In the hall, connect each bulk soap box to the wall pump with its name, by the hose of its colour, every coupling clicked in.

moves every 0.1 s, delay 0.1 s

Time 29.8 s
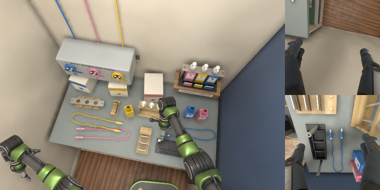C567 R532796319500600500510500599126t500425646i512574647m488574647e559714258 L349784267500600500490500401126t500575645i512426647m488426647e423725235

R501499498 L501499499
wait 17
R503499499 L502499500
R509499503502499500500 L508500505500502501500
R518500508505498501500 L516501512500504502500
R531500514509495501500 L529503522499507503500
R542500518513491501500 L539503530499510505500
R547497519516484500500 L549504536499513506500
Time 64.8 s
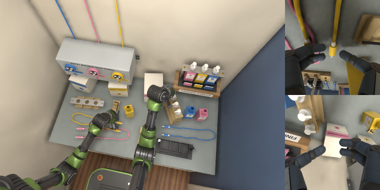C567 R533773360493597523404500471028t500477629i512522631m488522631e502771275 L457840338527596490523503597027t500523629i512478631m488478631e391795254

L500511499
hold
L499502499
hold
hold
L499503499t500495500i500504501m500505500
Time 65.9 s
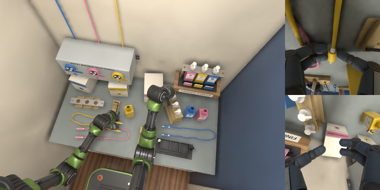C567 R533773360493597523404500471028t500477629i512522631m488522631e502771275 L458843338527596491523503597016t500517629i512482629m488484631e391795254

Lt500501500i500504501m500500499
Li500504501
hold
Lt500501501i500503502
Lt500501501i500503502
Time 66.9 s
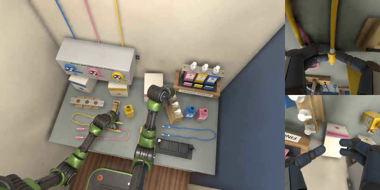C567 R533773361493597523404500471028t500477629i512522631m488522631e502771275 L457843338527596490523503597008t500512625i512488629m488486630e391795254

R499499498 L499477499t500484490i500515492m500517491
L499475499t500487493i500513493m500515492
L500476499
L500480499t500486492
L500487499
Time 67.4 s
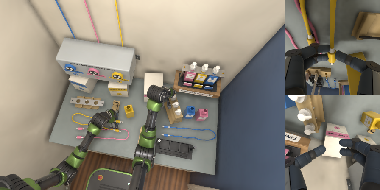C567 R533773360493597523404500471028t500477629i512522631m488522631e502771275 L457832338527596490523503597008t500512625i512488629m488486630e392795255

hold
hold
hold
L500492500499499499500
L499486500498496499500
L499483501495489497500
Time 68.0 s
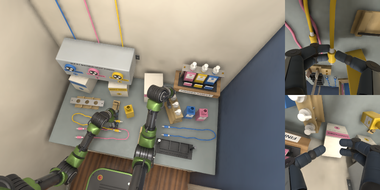C567 R533773360493597523404500471028t500477629i512522631m488522631e502771275 L457830338527596490523503597008t500512625i512488629m488486631e392794255

L498485503492483496500
L496490506489477495500
L495495510488475495500
L494499513487473496500
L495501516488473495500
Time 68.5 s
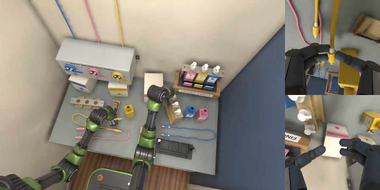C567 R533773360493597523404500471028t500477629i512522631m488522631e502771275 L457825340536592487498515599008t500512625i512488629m488486631e394793259

L496502519488473495500
L497501521489473494500
L498499522489473493500
L499498523490473492500
L501497524489473492500
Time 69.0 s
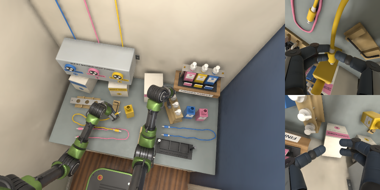C567 R533773360493597523404500471028t500477629i512522631m488522631e502771275 L456825349549586487462534586008t500512625i512488629m488486631e396791266

L502497523489473491500
L502499522489473492500
L501503520489474493500
L501507518489473495500
L500512517489473497500
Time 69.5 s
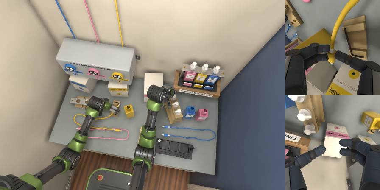C567 R533773360493597523404500471028t500477629i512522631m488522631e502771275 L457825360563577498435555553008t500512625i512488629m488486631e397786275

L501515516491472500500
L503516516494473503500
L505513515498476505500
L505508515500481506500
L504503515501489505500
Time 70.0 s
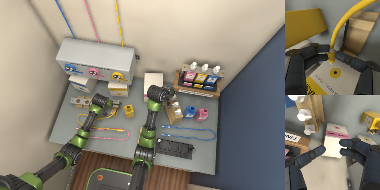C567 R533773360493597523404500471028t500477629i512522631m488522631e502771275 L458832368560579515420557518008t500512625i512488629m488486631e401783279

L502500515
L500499511
L499499505
hold
Lt500484489i500516491m500517490
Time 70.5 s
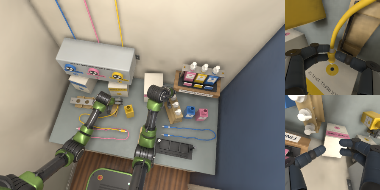C567 R533773360493597523404500471028t500477629i512522631m488522631e502771275 L459833373556581519417554513008t500512625i512488629m488486631e403780283

Lt500482487i500518490m500519488
L500499500t500480484i500519488m500521486
L499499505500498499500i500519488
L499499510t500480485
L499499513501498499500
L499499513501498500500t500483489i500517490m500519489
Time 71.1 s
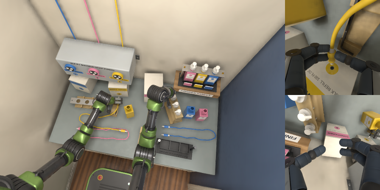C567 R533773360493597523404500471028t500477629i512522631m488522631e502771275 L459833375556580520417555512007t500512625i512488630m488486630e404779284

L499499512t500486492i500514492m500516491
L500498511t500484490i500516491m500517490
L500499510
L500498510
L500499510t500482487i500518489m500519488
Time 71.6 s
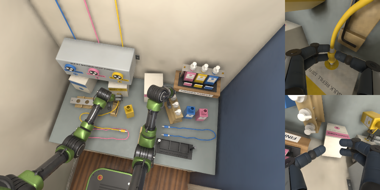C567 R533773360493597523404500471028t500477629i512522631m488522631e502771275 L459832381556580521417555511008t500512625i512488630m488486631e405775289

L500498512t500480485i500519487m500521486
L500498514
L499499514
L499498516
L499498518
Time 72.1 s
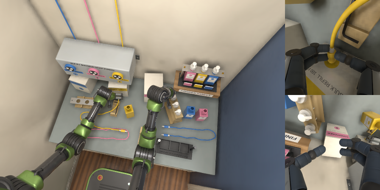C567 R533773360493597523404500471028t500477629i512522631m488522631e502771275 L460833383556580521417554511007t500511624i512488630m488486631e406772292

L500498518
L500497517
L499497514
hold
hold
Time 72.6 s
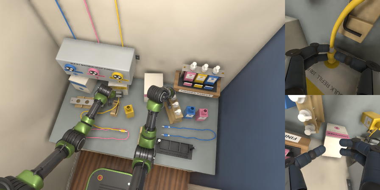C567 R533773360493597523404500471028t500477629i512522631m488522631e502771275 L460833387556580521417554512007t500511624i512488630m488486631e407768296

hold
hold
hold
hold
hold
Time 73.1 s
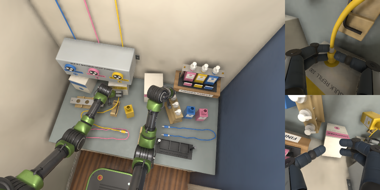C567 R533773360493597523404500471028t500477629i512522631m488522631e502771275 L460833388556580521417554512007t500511624i512488630m488486631e407768296

hold
L500497506
L500497503
L499497500
L499497497
hold
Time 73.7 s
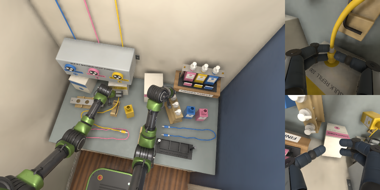C567 R533773360493597523404500471028t500477629i512522631m488522631e502771275 L460833388556580522417554512007t500511624i512488630m488486631e407769295

hold
hold
hold
Lt500481487i500519488
Lt500487493i500513492m500515491
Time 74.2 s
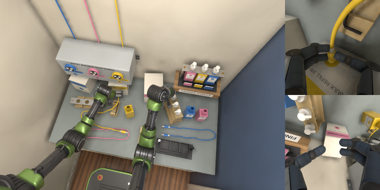C567 R533773361493597523404500471028t500477629i512522631m488522631e502771275 L460833387556580521417555512007t500511624i512488630m488486631e407770295

Lt500500501i500500498m500502497
Lt500510504i500491500m500493499
Lt500512504i500490500m500492499
Lt500512504i500490501m500491500
Lt500506502i500495501m500496501
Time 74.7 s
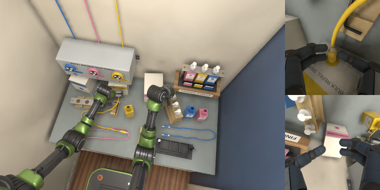C567 R533773360493597523404500471028t500477629i512522631m488522631e502771275 L460832387556580521417555511026t500522629i512479630m488479630e407770295

Lt500501501
Li500501500m500501500
L499499498i500501500
L498498497
L496494495
L493490492
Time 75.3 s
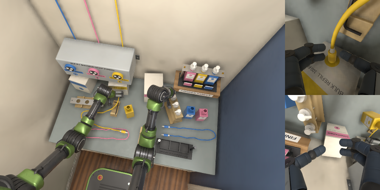C567 R533773360493597523404500471028t500477629i512522631m488522631e502771275 L459832386556580521417555511028t500524630i512478631m488478630e406771294

L489484488
L486481485501502500500
L487481484503508501500
L490485483505515502500
L494490477506522504500
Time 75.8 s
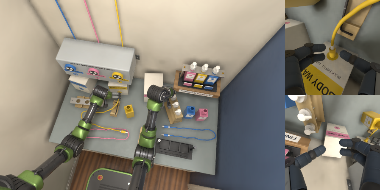C567 R533773360493597523404500471028t500477629i512522631m488522631e502771275 L455825381556580519418553519028t500524630i512478631m488478630e402777287

L498493471507526505500
L502496464508528506500
L504498460508529506500
L506500457507529506500
L507500456507529505500
